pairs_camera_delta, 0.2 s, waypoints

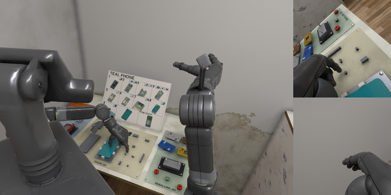R 146 -110 597, -32 -52 79, 95 -22 24, 96, tips 15 -12 123, 21 106 124, 4 106 125, -13 107 122, -28 104 102. L -144 264 1029, -10 82 57, -93 -27 23, 56, tips 16 3 124, 15 -93 125, 6 -43 74, -10 -40 66, -22 -39 59. Base. Camera 814, 5 -84 -54

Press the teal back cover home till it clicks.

R: position x=+0 y=-1 z=+2 rotation rx=-0.1 ry=-0.1 rz=+0.1 thumb thumb_x=+0 thumb_y=+0 thumb_z=+0 index index_x=+0 index_y=+0 index_z=+0 ring ring_x=+0 ring_y=+0 ring_z=+0 | L: position x=-2 y=+8 z=+3 rotation rx=-1.4 ry=+1.7 rz=-1.5 grip=-19 thumb thumb_x=-1 thumb_y=-15 thumb_z=-12 index index_x=+0 index_y=+12 index_z=-13 middle middle_x=+0 middle_y=+0 middle_z=+0 ring ring_x=+1 ring_y=+0 ring_z=+0 little little_x=+1 little_y=+0 little_z=+0 | base forward=-1 left=+0 turn_left=+0.0
